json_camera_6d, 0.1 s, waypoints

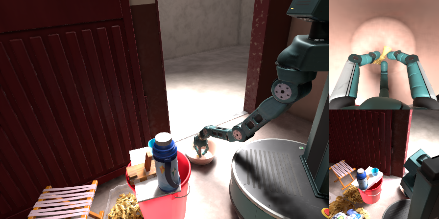R 258 319 1398, 10 88 46, 68 28 -68, 20, tips 0 -19 152, 15 9 151, -15 9 151. Camera 979, -9 -88 -46
{"arm": {"position": [0.258, 0.319, 1.398], "rotation": [0.727, -0.379, 0.573, 0.680, 0.282, -0.677], "gripper": 0.020, "thumb": [0.000, -0.019, 0.152], "index": [0.015, 0.009, 0.151], "middle": [-0.015, 0.009, 0.151]}}

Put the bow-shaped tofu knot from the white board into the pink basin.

{"arm": {"position": [0.258, 0.323, 1.400], "rotation": [0.727, -0.379, 0.572, 0.680, 0.284, -0.676], "gripper": 0.041, "thumb": [0.000, -0.031, 0.152], "index": [0.026, 0.016, 0.152], "middle": [-0.026, 0.016, 0.152]}}
